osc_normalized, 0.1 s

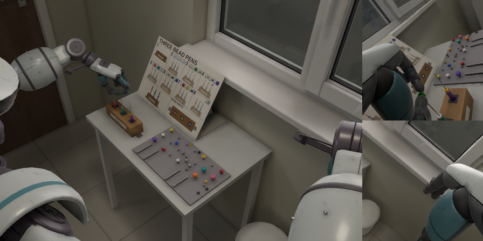R 594 -582 1175, -1 0 -100, 100 0 -1, 119, tips 21 -14 152, 30 130 154, 6 130 155. L 756 323 880, 14 -29 -95, -40 86 -32, 1, tips 24 -42 133, 27 -72 135, 9 -56 80. Base. Camera -16 -640 1823, 57 47 -67, 64 -77 0

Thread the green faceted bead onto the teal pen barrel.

[0.000, 0.000, 0.000, 0.000, 0.000, 0.000, -1.00, 0.000, 0.000, 0.000, 0.000, 0.000, 0.000, 0.000, 0.000, 0.000, -0.002, -0.010, 0.060, 0.000, 0.000, 0.000, 1.00, 0.000, 0.000, 0.000, 0.000, 0.000, 0.000, 0.000, 0.000, 0.000, 0.000, 0.000, 0.000]
